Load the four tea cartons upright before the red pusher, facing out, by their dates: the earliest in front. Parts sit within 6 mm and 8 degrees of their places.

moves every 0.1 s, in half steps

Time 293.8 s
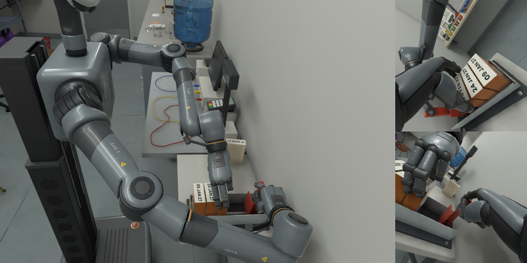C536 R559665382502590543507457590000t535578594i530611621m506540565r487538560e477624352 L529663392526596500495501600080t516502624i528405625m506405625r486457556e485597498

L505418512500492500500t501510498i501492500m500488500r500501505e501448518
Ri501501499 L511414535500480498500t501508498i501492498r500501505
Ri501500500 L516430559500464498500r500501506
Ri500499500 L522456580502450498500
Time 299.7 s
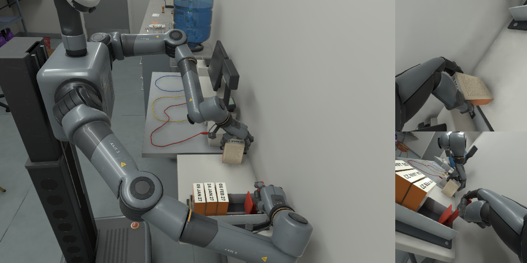C536 R559665382502590543507457590000t535578594i530610620m506540565r487538560e477625352 L549668460503594534400500508075t517500624i528408625m506408625r487460566e485592523

Lt500487501i500507501m500503500r500500497
Lm500504500r500500497
L502490500r500500497
Ri501499501 L502476500i500507500m500505500r500500497
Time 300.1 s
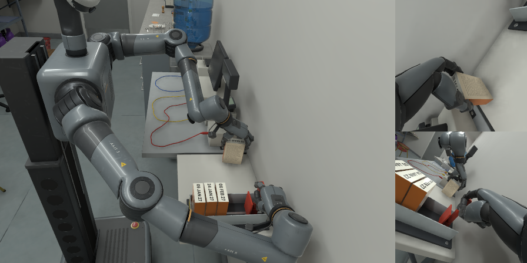C536 R559665382502590543507457590000t535578594i530610620m506540565r487538560e477625352 L549666460502594534400500508073t516498624i528409625m506408625r487460562e485591523

L496466500500492500500r500500497
L488466499500480500500
Ri501500500 L478476496500464500500r500499497
Ri501501500 L468490494502452500500e505498460
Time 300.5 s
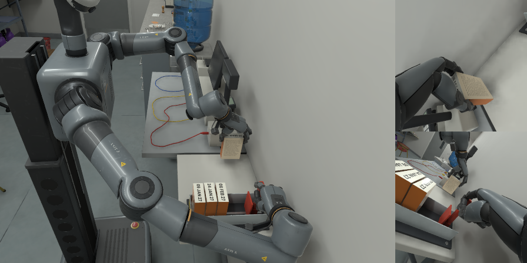C536 R559664382502590543507457590000t535578594i529610621m506540565r487538560e477625352 L545661459496594533401500488073t516498624i528409625m506408625r487459559e485589522

Ri501501499 L464498493502444500500e506504452
Ri501500500 L462500495500442500500r500499498e505510454
Ri501500500 L462500497500440500500
Ri501500500 L460500497502440502500e501510458
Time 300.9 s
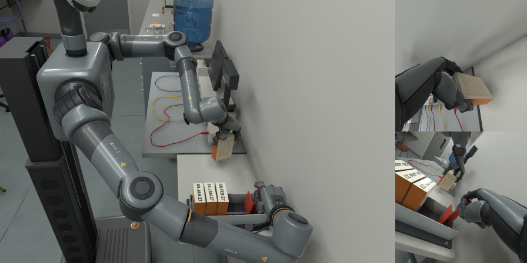C536 R559665382502590543507457590000t535578594i530611621m506540565r487538560e477624352 L538660458484594529413500452073t516498624i528409625m506408625r487458557e486591513

Ri501501499 L460502497502440502500e498486452
Ri501501499 L460500495500440500500e494464451
Ri501500500 L460498495500440500500e492460449
L462498497502440500500e489468457
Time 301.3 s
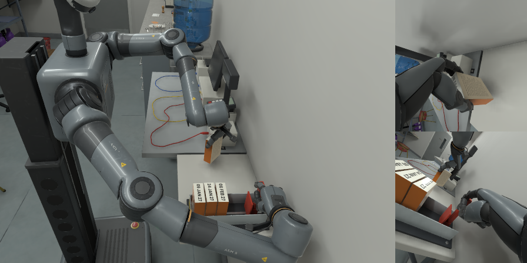C536 R559665382502590543507457590000t535578594i530611620m506540565r487538560e477625352 L528661457472594519442500418073t516498624i528409625m506408625r487458556e485586503

Ri500499500 L462498499500438500500e489468461
L460500499500440502500e492480473
L462502499500442502500e493486481
L464504499500444502500e495488488
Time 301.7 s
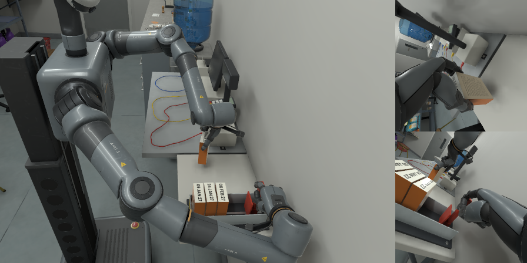C536 R559665382502590543507457590000t535578594i530610620m506540565r487538560e477625352 L519661456467594506484500401073t516498624i528409625m506408625r487458556e483581497

Ri501499500 L472506500500456500500
L480510500500472500500e500498498
L490510501500484502500e498498494
Ri500498501 L498504500
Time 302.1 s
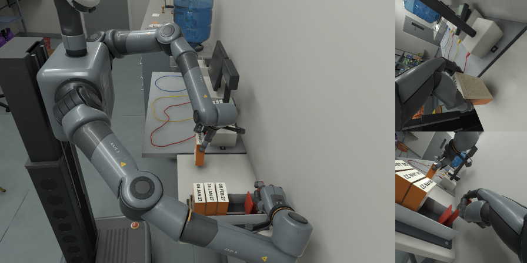C536 R559665382502590543507457590000t535578594i529609620m506540565r487538560e477625352 L514663456466594497509500400073t516498624i528409625m506408625r487458556e483579496

Ri500498501
Ri500498501
Ri501499501
Ri501500501 L502504500
Ri501501500 L504508500
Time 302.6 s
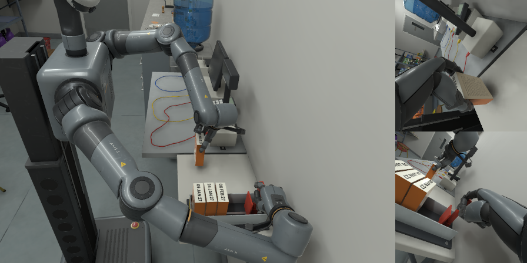C536 R559664382502590543507457590000t535578594i529609621m506540565r487538560e477625352 L514663455466594497508500400073t516498624i528409625m506408625r487458556e483580495

Ri501501500 L506516502
Ri501501499 L504524502
Ri501501499 L502522500
L502514500
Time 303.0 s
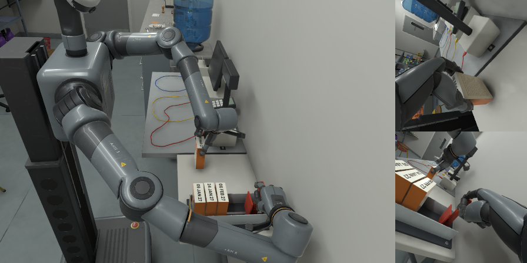C536 R559665382502590543507457590000t535578594i530610621m506540565r487538560e477625352 L515667456466594497508500400073t516498624i528409625m506408625r487458556e483583495

L502508500
L500504500
Ri501500500
Ri501500500 L500500502
Ri501500500 Lt501491500i500505500r500499500
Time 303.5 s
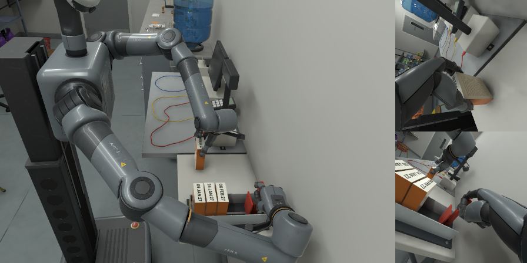C536 R559665382502590543507457590000t535578594i530610620m506540565r487538560e477625352 L515668456466594497508500400073t516498624i528409625m506408625r487458556e483583495

Ri501500500 Lt500496500i500502500m500502500
Ri501500500 L500498500t500501500i500499500m500499500r500501500
Ri501501500 Lr500501500
Ri501501500 L502496500t500501500i500498500m500498500
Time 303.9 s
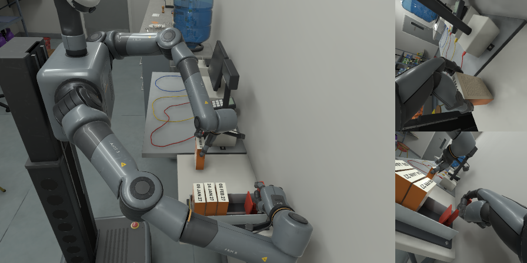C536 R559665382502590543507457590000t535578594i530610621m506540565r487538560e477625352 L515668456466594497508500400076t516500624i528408625m506407625r487458556e483583495

L502486500t500502500i500498500m500498500
Ri501500500 L500470500t500504500i500496500m500496500
Ri501500500 L500448500500506500500t500510499i501492500m500490500r500501504
Ri501500500 L502428500500512500500t501510499i501491500m500488500r500501505e487450507
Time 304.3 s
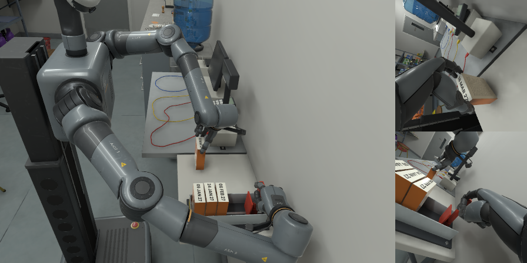C536 R559665382502590543507457590000t535578594i530610621m506540565r487538560e477625352 L515663456466594497508500400083t516503624i528404625m506404625r487458556e483579496

Ri501500500 L500436500500526500500t501507498i501494499r500501505e479436492
Ri501500500 L500456498500544500500i500496499r500501506e479444492
Ri501500500 L498482498500554498500e486462501
Ri501500500 L498494498500560498500t500501500r500500504e489470509
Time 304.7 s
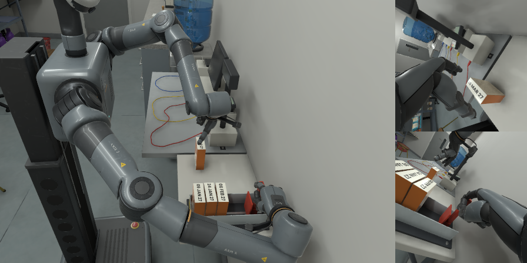C536 R559665382502590543507457590000t535578594i530610621m506540565r487538560e477625352 L515651455467594507478500403096t517512622i529395624m506393625r487460565e479568495

Ri501500500 L500500500498562498500
Ri501500500 L498500498498562498500
Ri501500500 L498500498498562498500
Ri501500500 L496500498498562500500
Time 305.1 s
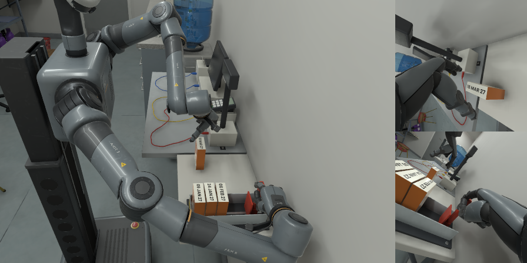C536 R559665382502590543507457590000t535578594i530610621m506540565r487538560e477625352 L515651455475595521436500423096t517513622i529394623m506393625r487460567e477562500

Ri501500500 L496500500498562500500
Ri501500500 L498502502498562498500
Ri501500500 L498502500498560498500
Ri501500500 L496500500498560500500
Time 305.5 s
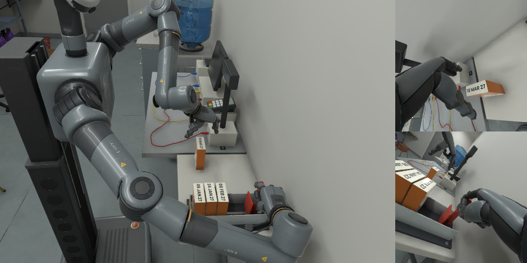C536 R559665382502590543507457590000t535578594i530610621m506540565r487538560e477625352 L514651456486595528410500456096t517513622i529394623m506393625r487460567e475558507

Ri501500500 L496500500498562500500
Ri501500500 L498500502498562500500
Ri501500500 L498500502496562500500
Ri501500499 L498500504496560500500
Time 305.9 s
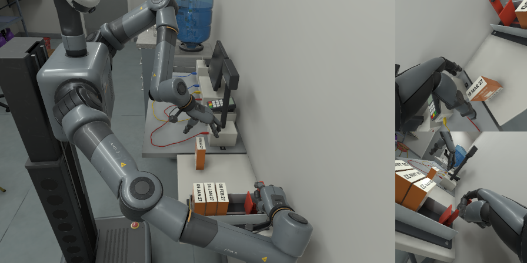C536 R559665382502590543507457590000t535578594i530610621m506540565r487538560e477625352 L514651456502595530400500507096t517513622i529394623m506393625r487460567e473555519

Ri501500499 L496502502498562502500e486496559
Ri501501500 L498502502498562502500
Ri501501500 L498500502498560502500
Ri501500500 L498500504498560502500e483508561
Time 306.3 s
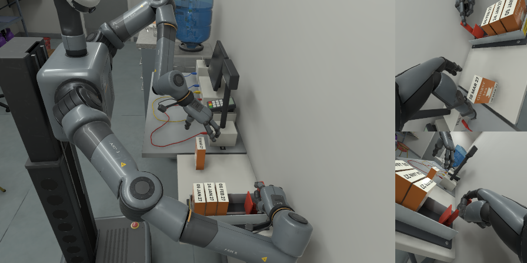C536 R559665382502590543507457590000t535578594i530610620m506540565r487538560e477625352 L514651456514596525414499551096t517513622i529394623m506393625r487460567e470556532

Ri501500500 L500500504496562502500
Ri501500500 L500500504496562502500
Ri501500500 L500502504498562502500e479500535
Ri501500500 L502500504498560502500
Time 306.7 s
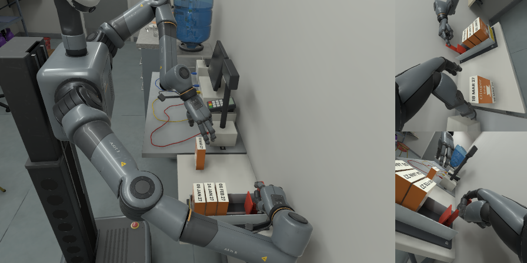C536 R559665382502590543507457590000t535578594i529610621m506540565r487538560e477624352 L513651456523596515446500584096t517513622i529394623m506393625r487460567e466557542

Ri501500500 L502504502498560502500
Ri501501500 L500510502500558502500
L500514502500546502500
Ri501501500 L500516502500530502500
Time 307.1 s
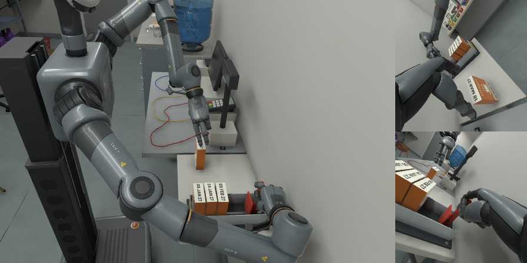C536 R559665382502590543507457590000t535578594i530610621m506540565r487538560e477625352 L513653456526596504485500599096t517513622i529394623m506393625r487460567e464552540

Ri501500500 L500512502500516502500
Ri501500500
Ri501499500 L502502500
Ri501500500
